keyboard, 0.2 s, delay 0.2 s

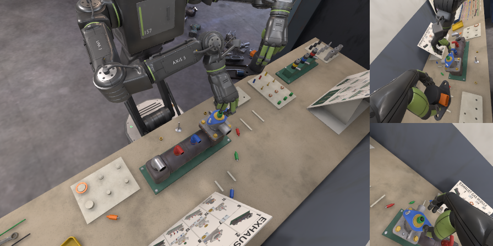R 167 561 425, -1 100 1, 59 1 -81, 39, tips 15 20 124, 24 73 125, 6 74 125, -10 40 66, -22 39 60. L 313 487 603, 1 100 0, 16 0 99, 45, tips 16 -15 124, 24 -75 125, 7 -75 125, -10 -43 56, -22 -42 51. Base. Camera 821, 5 85 53, 100 -6 0

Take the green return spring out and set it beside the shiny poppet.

R> x2 thumb 0 -4 0 index 0 3 0 middle 1 2 0 ring 0 0 1 little 0 0 2 L> x14
